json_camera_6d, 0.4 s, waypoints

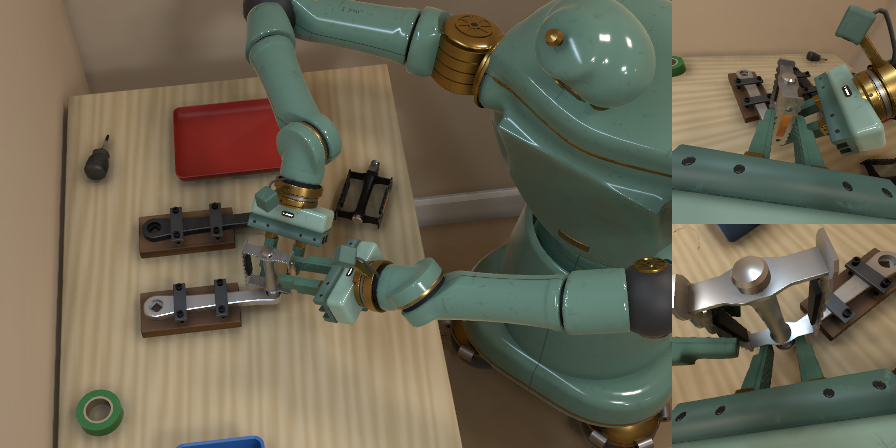R -87 84 1632, -23 95 22, -94 -28 21, 27. L -59 68 1570, -82 -10 56, 44 -74 51, 23. Camera 2216, -2 -58 -81
{"right": {"position": [-0.087, 0.084, 1.632], "rotation": [-0.258, 0.155, -0.954, -0.938, -0.278, 0.208], "gripper": 0.027}, "left": {"position": [-0.059, 0.068, 1.570], "rotation": [-0.362, -0.666, -0.652, 0.438, -0.739, 0.512], "gripper": 0.023}}

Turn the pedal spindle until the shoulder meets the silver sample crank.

{"right": {"position": [-0.093, 0.083, 1.630], "rotation": [0.020, 0.177, -0.984, -0.999, 0.046, -0.012], "gripper": 0.027}, "left": {"position": [-0.057, 0.055, 1.579], "rotation": [-0.388, -0.610, -0.691, 0.254, -0.791, 0.556], "gripper": 0.020}}
